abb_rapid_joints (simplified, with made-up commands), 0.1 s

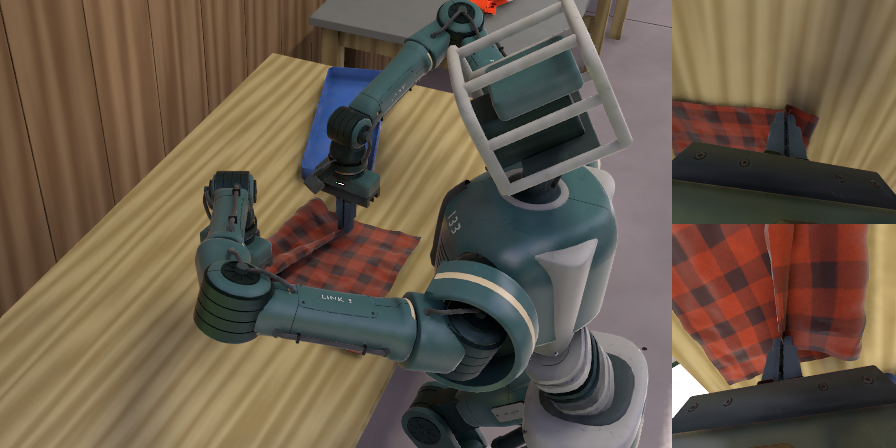R joints 118 40 -117 121 -76 72 -8, 374 -144 36, 0 0 -100, 99 -14 0, 2. L joints 110 32 -108 101 105 -80 -33, 454 120 51, 0 1 -100, 99 -14 0, 2. Torso joints 247. Base. Camera -130 1099 1093, 30 -72 -62, -92 -40 2
T_ROB_R: MoveAbsJ [117.8,40.0,-117.2,121.0,-75.7,72.3,-8.4], v10, fine, tool0;
T_ROB_R: g_MoveTo 2.2;
T_ROB_L: MoveAbsJ [109.7,31.9,-108.5,100.6,104.7,-80.2,-33.5], v10, fine, tool0;
T_ROB_L: g_MoveTo 2.4;
Set_torso [247.0];
Set_base [0.0,0.0,0.0];

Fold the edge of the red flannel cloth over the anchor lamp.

T_ROB_R: MoveAbsJ [118.9,40.5,-116.5,122.0,-74.7,73.1,-8.0], v50, fine, tool0;
T_ROB_R: g_MoveTo 42.2;
T_ROB_L: MoveAbsJ [110.4,32.5,-108.0,101.6,105.2,-80.8,-32.9], v40, fine, tool0;
T_ROB_L: g_MoveTo 30.4;
Set_base [-0.1,0.0,0.0];
